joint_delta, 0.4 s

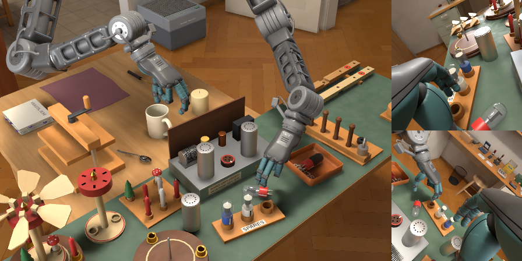R joints 31 28 -44 119 34 -81 19, 475 -41 1063, 2 1 -100, 79 61 2, 71, tips 15 4 125, 24 90 125, 6 90 126, -10 40 66. L joints 27 23 -25 65 68 -55 -48, 598 194 854, -2 -18 -98, -68 73 -12, 68, tips 15 -5 125, 23 -88 125, 6 -88 125, -10 -40 65. Torso joints 487. Base. Camera 1513 -232 1770, -77 19 -61, 27 96 -4

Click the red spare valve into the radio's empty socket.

R501500500499500500499501t500500500i500501500m500500500r500500500 L454462532439567577363463t500482500i500521500m500521500r500500499 B500500500
